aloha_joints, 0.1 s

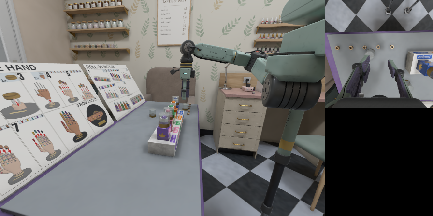R joints 100 103 -75 110 -72 99 15, 551 -298 105, 0 0 -100, 2 100 0, 48. Torso joints 557. Base. Camera 497 505 263, 21 -94 -28, -97 -22 1
[1.740, 1.794, -1.311, 1.927, -1.264, 1.732, 0.259, 0.40, 0.557, 0.000, 0.000, 0.000]

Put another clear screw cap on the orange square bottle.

[1.767, 1.779, -1.353, 1.904, -1.300, 1.703, -0.150, 0.40, 0.556, 0.000, 0.000, 0.000]
